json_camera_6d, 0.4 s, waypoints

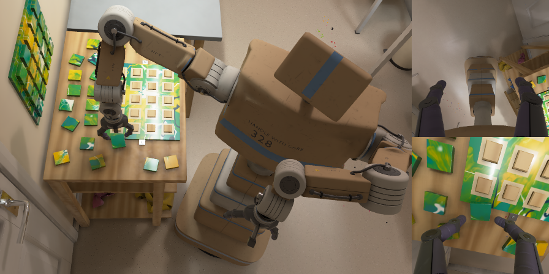R -330 -5 1373, -14 43 89, 96 -16 22, 53, tips 0 -35 146, 0 35 146. L 128 254 1055, -13 43 89, -92 -40 6, 126, tips 0 75 146, 0 -74 147. Base. Camera 1328, 14 -43 -89
{"right": {"position": [-0.330, -0.005, 1.373], "rotation": [-0.242, -0.886, 0.394, 0.961, -0.163, 0.225], "gripper": 0.053, "thumb": [0.000, -0.035, 0.146], "index": [0.000, 0.035, 0.146]}, "left": {"position": [0.128, 0.254, 1.055], "rotation": [-0.380, 0.808, -0.450, -0.915, -0.398, 0.058], "gripper": 0.126, "thumb": [0.000, 0.075, 0.146], "index": [0.000, -0.074, 0.147]}, "base": [0.000, 0.000, 0.000]}

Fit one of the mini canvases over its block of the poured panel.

{"right": {"position": [-0.330, 0.003, 1.381], "rotation": [-0.239, -0.923, 0.302, 0.961, -0.181, 0.207], "gripper": 0.056, "thumb": [0.000, -0.037, 0.146], "index": [0.000, 0.035, 0.146]}, "left": {"position": [0.128, 0.254, 1.055], "rotation": [-0.380, 0.808, -0.451, -0.915, -0.398, 0.057], "gripper": 0.126, "thumb": [0.000, 0.075, 0.146], "index": [0.000, -0.074, 0.147]}, "base": [0.000, 0.000, 0.001]}
